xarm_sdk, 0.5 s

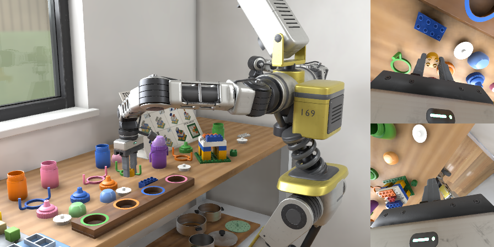R 308 -290 169, 0 0 -100, -68 -73 0, 0. L 455 334 48, 0 0 -100, -17 99 0, 31. Base. Camera -529 1320 545, 59 -78 -23, -80 -60 0
right.set_servo_cartesian([308.3, -289.8, 169.4, 180.0, 0.1, -43.2])
right.set_gripper_position(0)
left.set_servo_cartesian([454.5, 334.4, 47.8, 180.0, 0.2, -170.4])
left.set_gripper_position(237)
base.move(0.0, 0.0, 0.0)

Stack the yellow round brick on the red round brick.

right.set_servo_cartesian([308.4, -289.7, 169.3, 180.0, 0.0, -43.2])
left.set_servo_cartesian([440.8, 237.7, 103.4, 179.9, 0.3, -182.9])
left.set_gripper_position(160)
